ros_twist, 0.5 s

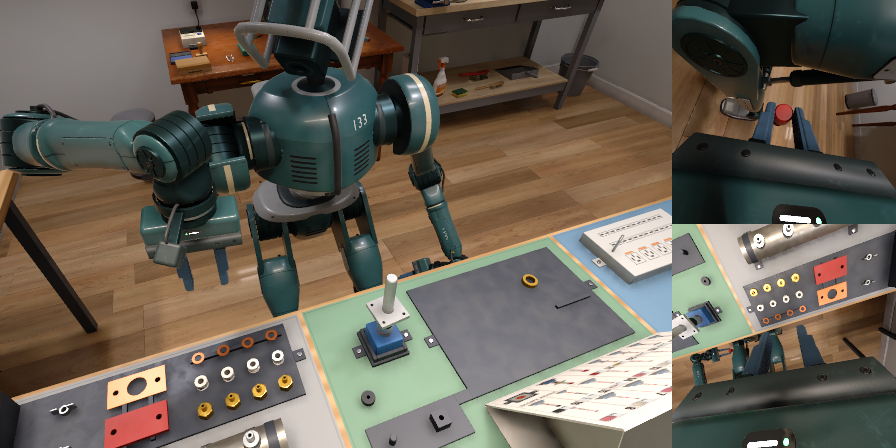R 402 -286 1098, -1 -5 -100, -7 -100 5, 36. L 75 246 475, -38 -74 -55, -83 0 56, 25. Base. Camera 812 -243 1539, -69 25 -68, 34 94 0

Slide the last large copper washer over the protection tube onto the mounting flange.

right_twist: {linear: {x: 0.000, y: 0.000, z: 0.000}, angular: {x: 0.00, y: 0.00, z: 0.00}}
right_gripper: {position: 0.036}
left_twist: {linear: {x: 0.051, y: 0.028, z: 0.000}, angular: {x: 0.00, y: 0.00, z: 0.00}}
left_gripper: {position: 0.019}
cmd_vel: {linear: {x: 0.000, y: 0.000}, angular: {z: 0.000}}
